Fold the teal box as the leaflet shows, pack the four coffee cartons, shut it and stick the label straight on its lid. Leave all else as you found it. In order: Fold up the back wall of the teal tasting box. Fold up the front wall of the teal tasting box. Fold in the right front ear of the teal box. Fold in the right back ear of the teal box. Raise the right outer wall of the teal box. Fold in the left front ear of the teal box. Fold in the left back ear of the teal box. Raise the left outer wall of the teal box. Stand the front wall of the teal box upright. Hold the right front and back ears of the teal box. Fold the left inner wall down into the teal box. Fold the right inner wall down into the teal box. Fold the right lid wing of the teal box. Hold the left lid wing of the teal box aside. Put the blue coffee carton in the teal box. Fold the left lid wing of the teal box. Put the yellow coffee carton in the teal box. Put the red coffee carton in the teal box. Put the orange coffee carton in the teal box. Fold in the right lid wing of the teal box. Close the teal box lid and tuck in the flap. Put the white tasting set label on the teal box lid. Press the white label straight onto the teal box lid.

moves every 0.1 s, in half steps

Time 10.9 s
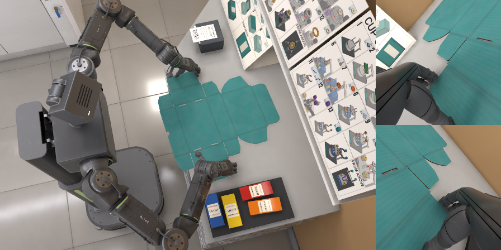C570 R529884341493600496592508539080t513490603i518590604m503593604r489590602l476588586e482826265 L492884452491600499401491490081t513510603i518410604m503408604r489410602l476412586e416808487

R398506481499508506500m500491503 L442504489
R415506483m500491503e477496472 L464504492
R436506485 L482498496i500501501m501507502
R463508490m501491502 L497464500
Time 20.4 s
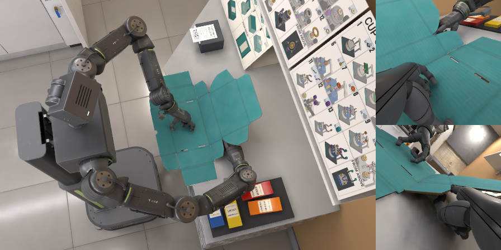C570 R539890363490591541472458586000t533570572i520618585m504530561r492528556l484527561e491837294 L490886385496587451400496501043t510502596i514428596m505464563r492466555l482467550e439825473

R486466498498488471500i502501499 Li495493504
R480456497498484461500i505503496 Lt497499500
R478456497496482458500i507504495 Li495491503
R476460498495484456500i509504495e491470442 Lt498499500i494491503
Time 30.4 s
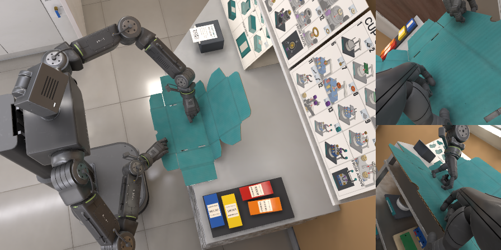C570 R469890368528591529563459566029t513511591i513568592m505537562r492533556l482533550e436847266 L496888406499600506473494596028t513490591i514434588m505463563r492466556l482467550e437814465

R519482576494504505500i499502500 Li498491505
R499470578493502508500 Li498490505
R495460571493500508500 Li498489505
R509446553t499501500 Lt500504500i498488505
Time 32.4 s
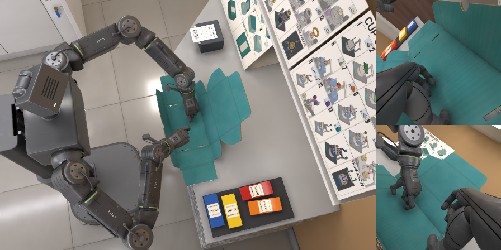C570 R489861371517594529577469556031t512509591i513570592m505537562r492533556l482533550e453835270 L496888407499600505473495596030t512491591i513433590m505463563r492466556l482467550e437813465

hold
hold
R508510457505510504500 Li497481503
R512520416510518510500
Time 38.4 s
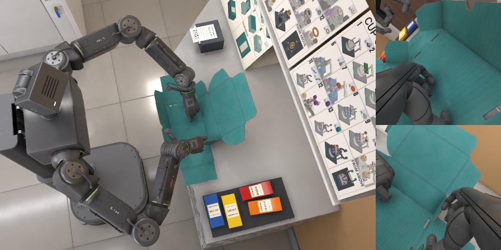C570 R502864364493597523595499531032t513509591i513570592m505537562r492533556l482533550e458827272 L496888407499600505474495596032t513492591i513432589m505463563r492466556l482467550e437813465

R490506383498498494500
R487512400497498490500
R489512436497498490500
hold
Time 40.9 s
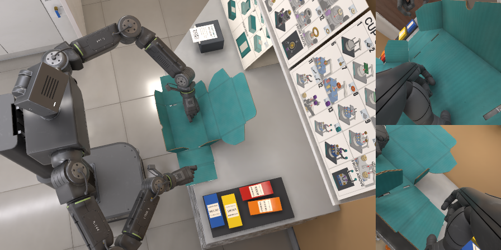C570 R495873335522596517588472538032t513509591i513570591m505537562r492533556l482533550e436820250 L496888407499600505474494596032t513493591i513432589m505463563r492466556l482467550e437813465

R501508494498514494500
R499514488497528490500 Lt502503501
R495518484496538485500
R495516484498542484500
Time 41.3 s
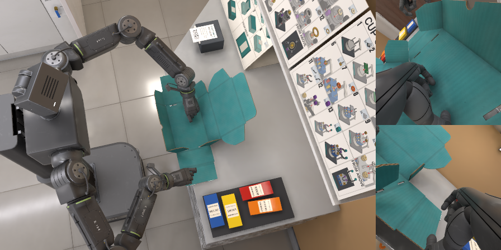C570 R495874333529595513591468527032t513509591i513570592m505537562r492533556l482533550e435823251 L496888407499600506474494596032t513493591i513432589m505463563r492466556l482467550e437813465

R496518485497542482500
R496518485497542482500
R498516487498538484500 Lt502503500
R497514492498536484500e479580528
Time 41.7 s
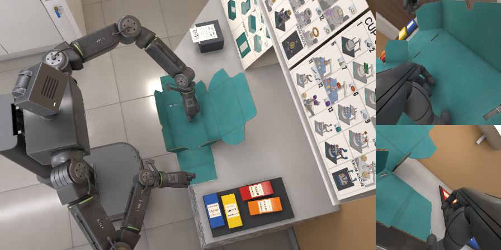C570 R494877329541591503591459505032t513509591i513570592m505537562r492533556l482533550e436831255 L496888407499600506474494596032t513493592i513432589m505463563r492466556l482467550e437813465

R498524494498534484500e428630544
R499542486497538482500e393654560
R503558478496538481500e393636567
R512566479494534479500e417602569
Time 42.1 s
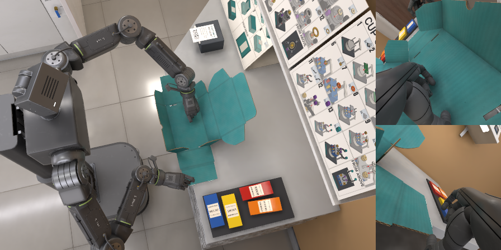C570 R494882327549587494586450487032t513509591i513570592m505537562r492533556l482533550e423853263 L496888407499600506474494596032t513493591i513432590m505463563r492466556l482467550e437813465

R530554493494524485500e449578568
R550532507496514491500e474562569 Lt502504500
R553494511502504499500e487542552
R536452505508496501500e496514518
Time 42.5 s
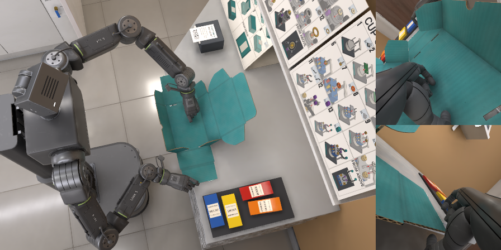C570 R501888327554583486581444479032t513509591i513570592m505537562r492533556l482533550e416864274 L496888407499600506474494596032t513493591i513432590m505463563r492466556l482467550e437813465

R518426504518488504500e504488485
R506420508528482507500e512472466
R504426519533478510500 Lt502505500
R502434529534474512500 Li498484504
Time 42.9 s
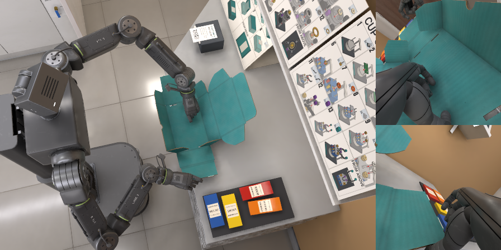C570 R502876329551586503584451479032t513509591i513570592m505537562r492533556l482533550e417861271 L496888407499600506474494596033t513493592i513433590m505463563r492466556l482467550e437813465

R500440537535472514500
R498446541534470515500
R499450546532468516500 Lt501505499
R499456548529468516500
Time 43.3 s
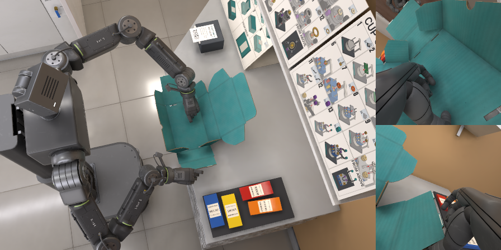C570 R502866336541587528591462486032t512509591i513570592m505537562r492533556l482533550e422856266 L496888406499600506474494596033t513493592i513432590m505463563r492466556l482467550e438813465

R498464551528468517500 Lt501506499
R496470555527466520500
R497478557526466521500 Lt501506499
R499488558524466522500 Lt501506499
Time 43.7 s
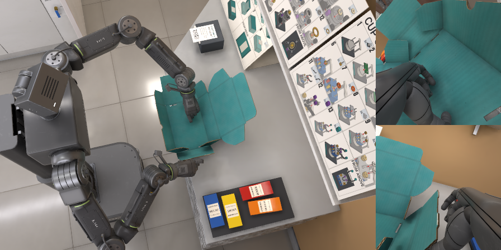C570 R500860346524584549596473499032t512509591i513570592m505537562r492533556l482533550e427852265 L496888406499600506473494596034t513494592i513432590m505463563r492466556l482467550e438813465

R502508556522466523500 Li497483504
R504536552519466526500
R506562548511472524500t501500500
R506580545501478522500e526510528
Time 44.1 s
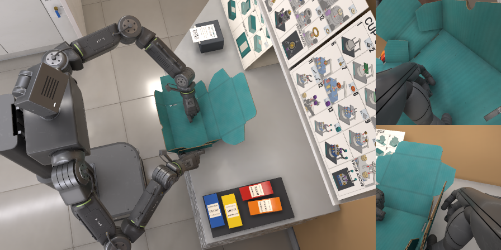C570 R500862355503580560598485514032t512509591i513570592m505537562r492533556l482533550e433851267 L496888406499600506473494596036t513496592i513432590m505463563r492466556l482467550e437813465

R504574545488486514500e528516537
R500556543476492505500t502500500
R497532540466498498500t501500500
R495514536460502493500
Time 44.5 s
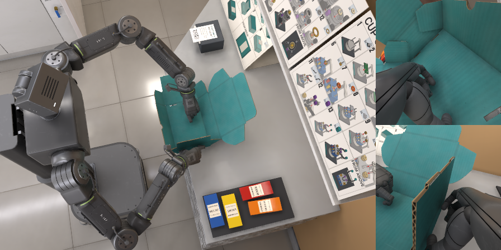C570 R499875363493586551597494524031t512509591i513570592m505537562r492533556l482533550e438854274 L496888406499600506473494596036t513496592i513432590m505463563r492466556l482467550e437813465

R494504529456504491500
R497502522454504489500e545500546
R500492507471502492500e536482515
R504482489499500496500t503499500e515472476
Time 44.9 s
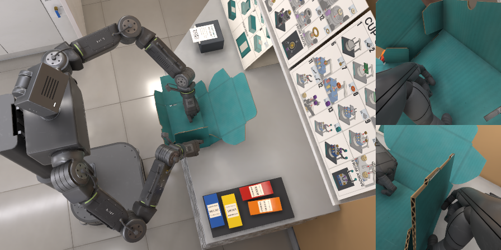C570 R499875366498596529597495524031t511510591i513570592m505537562r492533556l482533550e445854281 L496888406499600506473494596036t513496592i513432590m505463563r492466556l482467550e437813465

R509456468518498494500e495464446
R510428453520496490500
R502412456511488484500
R492412473497476482500 Li498483504
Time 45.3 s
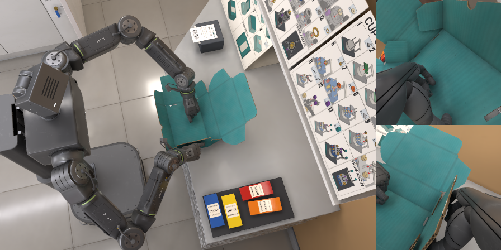C570 R500864359503593538596487526032t514509591i513570592m505537562r492533556l482533550e444847271 L496888406499600506474494596036t513496592i513432590m505463563r492466556l482467550e437813465

R483420490488466481500
R480424497485460484500t499500500
R481436502485458486500
R486450508484458489500
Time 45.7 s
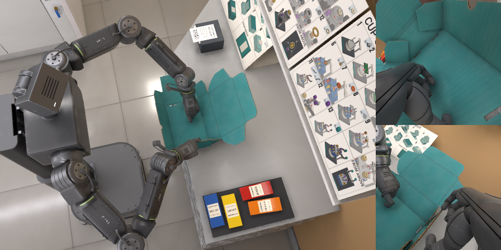C570 R496851358505595531586480547032t513509591i513570592m505537562r492533556l482533550e447839267 L496888406499600506473494596036t513497592i513432590m505463563r492466556l482467550e437813465

R494468515486458491500t499500500 Li497482504
R500486523485456494500
R505496526486456495500
R506502528486456498500
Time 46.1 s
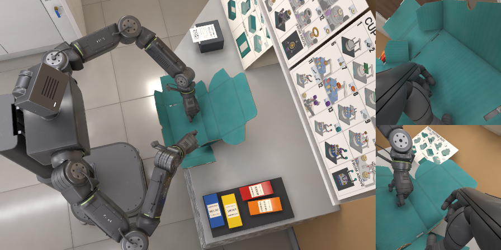C570 R495847361503597523570481569032t513509591i513570592m505537562r492533556l482533550e452835269 L496888407499600506473494596037t513497592i513432590m505463563r492466556l482467550e437813465

R506502528486456498500
R506502528488456497500
R507502530488454497500 Lt501504500
R504502529488454497500e534476532
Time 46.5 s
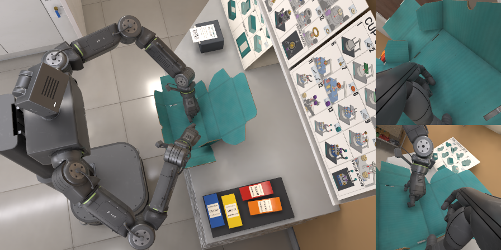C570 R496847365499599515548487587032t513509591i513570592m505537562r492533556l482533550e457834275 L496888406499600506474494596037t513497592i513432590m505463563r492466556l482467550e437813465

R504502529488456497500e536468531
R504502529488456497500e537458530 L497528502
R506502528486456495500e538456531
R506502528485456496500e538448531 Li498482503
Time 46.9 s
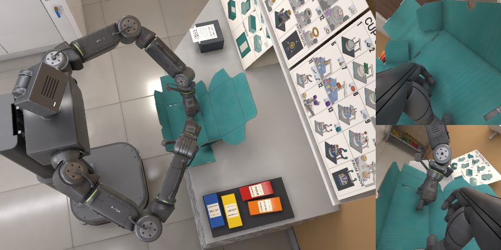C570 R496848369498600508526493596032t513509591i513570592m505537562r492533556l482533550e464827280 L496888407499600506474494596037t513498592i513432590m505463563r492466556l482467550e437813465

R506502521489466498500e529458526
R504502512494480499500
Lt501503499
hold
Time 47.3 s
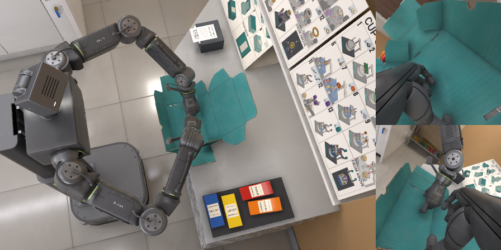C570 R497848373499600502507498600032t513509591i513570592m505537562r492533556l482533550e467822284 L496888407499600506473494596037t513497592i513432590m505463563r492466556l482467550e437813465

hold
R503500510494486499500e512480513 Li497483503
R504502519490470497500e522464526
R505502526488460497500e530448540
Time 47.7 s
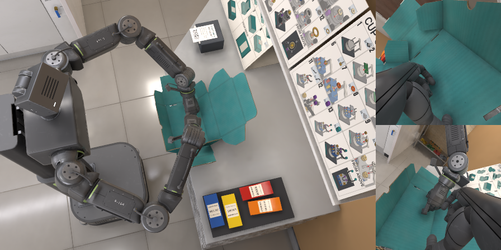C570 R497848374500600498496502600032t513509591i513570592m505537562r492533556l482533550e469819286 L496888407499600506474494596038t513498592i513432590m505463563r492466556l482467550e437813465

R505502526488460497500e528450544
R503502518490472497500e518464531
hold
hold
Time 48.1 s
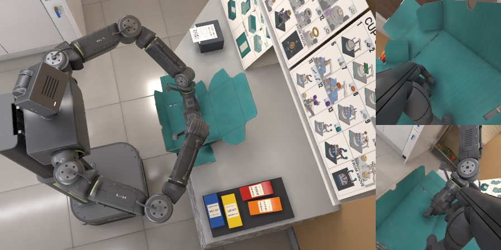C570 R497848377502600493481507598032t513509591i513570592m505537562r492533556l482533550e473813292 L496888407499600506474494596038t513498592i513432590m505463563r492466556l482467550e437813465

R503500500500498500500 Li497483504
hold
hold
R513542508 L495484506
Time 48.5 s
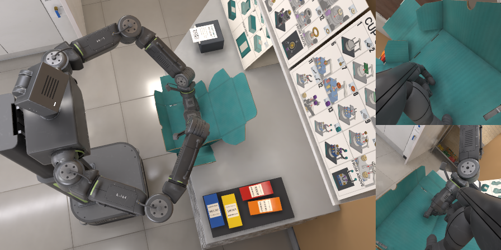C570 R497848377502600493480507598032t513509591i513570592m505537562r492533556l482533550e473813292 L496888407499600506474494596038t513498592i513431590m505463563r492466556l482467550e437813465

R525586514 L494442512
R526618515 L488408511503490500500t500496500i498486502
R516624511 L481392512503480500500t499492500i501507499e476422535
R502626506 L467398510500468500500t499492500i502513499e471418534
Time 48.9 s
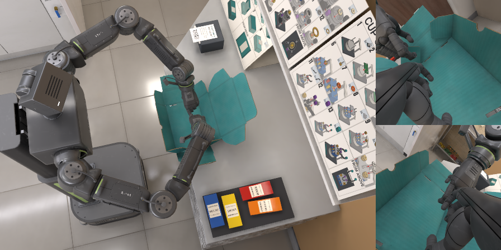C570 R502868380501600493480507598032t513509591i513570592m505537562r492533556l482533550e472821296 L494873409498600507467493594040t513494592i511421593m505463563r492466556l482467550e434804470

R497624502 L463408510500460500500i502512498e467416530
R497608500e489546516 L463424510497456500500i501507499
R499584498 L467438512496456501500
R499562498 L468460514489458498500
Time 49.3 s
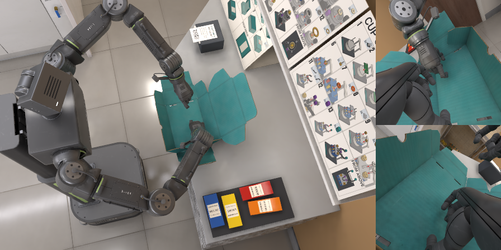C570 R502886380501600493480507598032t513509591i513570592m505537562r492533556l482533550e471829298 L488860411497600504444495582032t513491591i513430592m505463563r492466556l482467550e428790476

R497550500 L468478517485458496500
R497532500 L466490518482458493500e452498536
R496528495 L467496520482460493500e448520541
Ri499502504 L470500520481460494500e447530539
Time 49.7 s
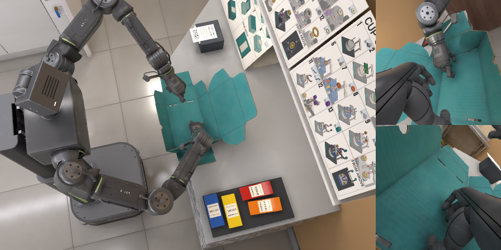C570 R502888381502600494480506598031t512509591i513569589m505537562r492533556l482533550e470831299 L482858414502600494425505566032t513491591i513430592m505463563r492466556l482467550e419788482

L473500520481460494500
Ri499503505 L473500518481458494500
L473498518482458493500
Ri499503506 L472498519482458493500
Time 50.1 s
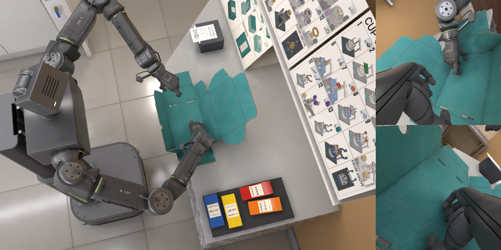C570 R502888381502600495480506598031t512509591i513568589m505537562r492533556l482533550e470831299 L478858417508598484411515544032t513491591i513430592m505463563r492466556l482467550e409795489

Rt501500500i499504506 L473498520482460493500
L472498519481460492500
Ri499505506 L472498519481460492500
Rt501501501i499506507 L472498519481458492500
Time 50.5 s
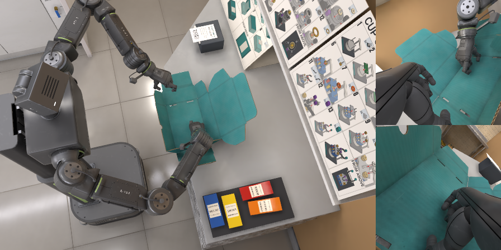C570 R502888381502600495480505598031t512508591i513568589m505537562r492533556l482533550e470831299 L473857420518596477405523519032t513491591i513430592m505463563r492466556l482467550e399802493

L473498518482460493500
Ri498507507 L481498512488472497500
Rt501501500
hold
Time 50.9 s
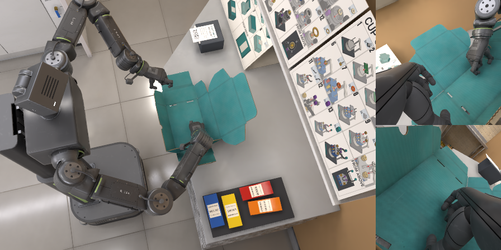C570 R502888381502600496480505598031t513509591i513568590m505537562r492533556l482533550e470831299 L470857423524593474403526503032t513491591i513430592m505463563r492466556l482467550e393806494

L503502498500500500500
hold
Ri498508506
L502504506500498500500
Ri498509506 L499522536497490500500
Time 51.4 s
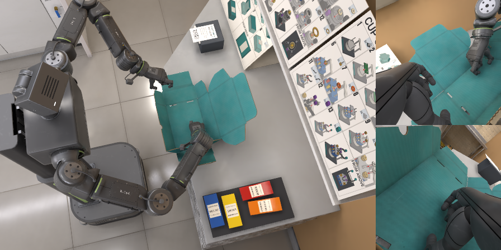C570 R502888381502600496480504598030t513510591i513568590m505537562r492533556l482533550e470831299 L470857423524593474403526502032t513491591i513430592m505463563r492466556l482467550e393806494

L499544568493482500500
Rt500499500 L496564588493476500500
L492576586493476500500
L485592554496482501500e479524498
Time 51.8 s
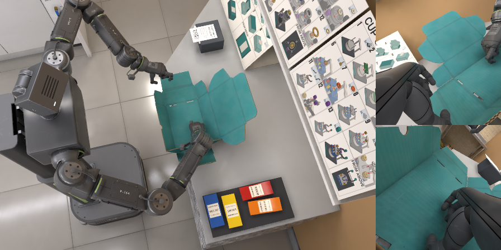C570 R502888381502600496480504598030t513510591i513568590m505537562r492533556l482533550e470831299 L469865434527592473404526491032t513491591i513430592m505463563r492466556l482467550e384809495

Ri499510506 L481602514e506532495
Rt500499500 L490592470e542542489
L505568444500500500500e561544485
L533536443500504500500
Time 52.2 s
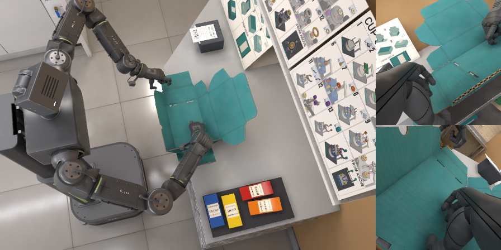C570 R502888381502600496480504598030t513509591i513568590m505537562r492533556l482533550e470831299 L467881436529592473404525485032t513491591i513430592m505463563r492466556l482467550e388815494

L553510458500508500500
Ri499511505 L570486473502516499500
L573470478502522499500
L571466462500524500500
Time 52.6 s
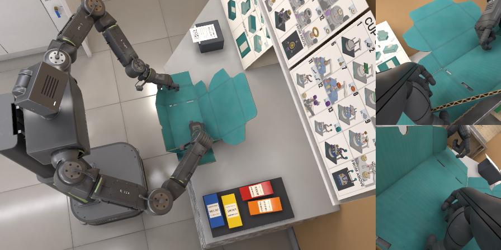C570 R502888381502600496480504598030t513509591i513567590m505537562r492533556l482533550e470831299 L477882429527592471404526494032t511491591i513430592m505463563r492466556l482467550e398816491

L566470448500524500500
L553478433500524500500e572482473
Ri499512506 L539486426502524499500
Rt500498501 L522496419502524499500
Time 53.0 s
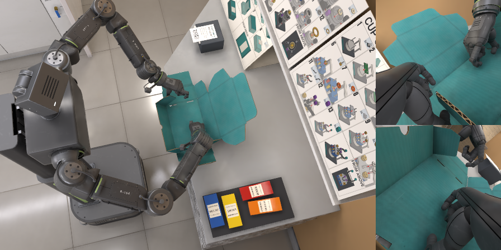C570 R502888381502600496480504598030t513510591i513568590m505537562r492533556l482533550e470831299 L486878418522592467404526508032t512491592i513430592m505463563r492466556l482467550e411813487

L505506416500526500500t501499499
L487518420500526500500
L475526429500524500500
Rt500497500 L477520452500516500500t502500500
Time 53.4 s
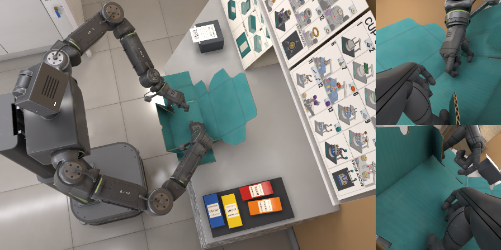C570 R502888381502600496480504598030t513510591i513568590m505537562r492533556l482533550e470831299 L485880404517592465406526523031t512490591i513430592m505463563r492466556l482467550e418816482

L490508483
L513492530498490501500t502501500
L531480574498476501500e471476524
L522480606500466500500e448476537
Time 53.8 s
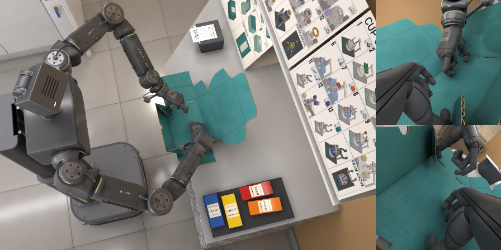C570 R502888381502600496480504598030t513510591i513568590m505537562r492533556l482533550e470831299 L486879407517592465406526520031t514491591i513430592m505463563r492466556l482467550e417815483

L503490620500466500500t500501500e433480540
L486504618501468504500t499500500e429484538
L487512612504472512500e442482529
Rt500496500i499512505 L501518599507474522500e480468513
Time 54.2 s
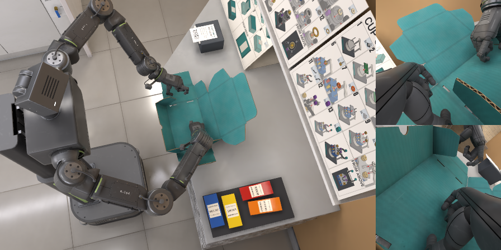C570 R502888381502600496480504598030t513509591i513568590m505537562r492533556l482533550e470831299 L485879427522592469403523502032t513491591i513430592m505463563r492466556l482467550e406812490

L520524590508474531500
L537524582508476534500
L552522576508478534500
Re498508507 L576520555505486524500e569474466
